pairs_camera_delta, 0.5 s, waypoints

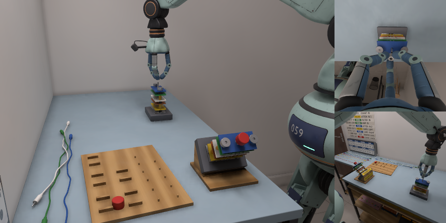R -36 -142 1167, 2 96 29, 26 -29 92, 9, tips 0 -11 147, 12 7 146, -12 6 147. Base. Camera 405, 0 -95 -32

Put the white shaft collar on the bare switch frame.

position x=-2 y=+7 z=+3 rotation rx=+1.2 ry=-0.1 rz=+0.1 grip=-9 thumb thumb_x=+0 thumb_y=+4 thumb_z=-2 index index_x=-4 index_y=-3 index_z=-2 middle middle_x=+7 middle_y=-2 middle_z=-3 | base forward=+0 left=+0 turn_left=+0.0
